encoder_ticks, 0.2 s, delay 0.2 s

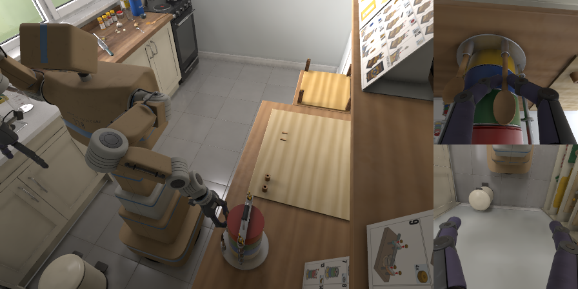R joints 153 -13 -123 72 -64 73 84, 344 -29 393, 0 0 -100, 0 100 0, 126, tips 0 -74 146, 0 74 147. L joints 110 -1 120 125 29 -10 158, 230 590 105, -4 45 -89, -100 -8 1, 3, tips 0 9 145, 0 -11 146. Torso joints 576. Base. Camera 601 738 957, -62 -26 -74, -31 95 -7
3793,1896,647,2867,1320,2873,2999,126,0,-74,146,0,74,147,3303,2036,3418,3471,2383,1930,3845,3,0,9,145,0,-11,146,576,0,0,2048

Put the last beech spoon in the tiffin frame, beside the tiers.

3793,1896,647,2867,1320,2873,2999,126,0,-74,146,0,74,147,3282,2042,3430,3464,2379,1913,3858,0,0,-3,140,0,9,136,576,0,0,2048
